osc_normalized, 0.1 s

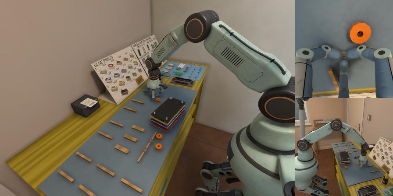R 539 -177 9, 0 0 -100, 63 78 0, 16, tips 0 -16 133, 14 8 133, -13 7 133. Base. Camera 160 536 575, 43 -70 -58, -87 -49 -5

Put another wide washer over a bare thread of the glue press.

[0.000, 0.000, 0.000, 0.000, 0.000, 0.000, 0.99, 0.000, 0.000, 0.000, 0.000, 0.000, 0.000, 0.000, 0.000, 0.000, 0.000, 0.000, 0.000]
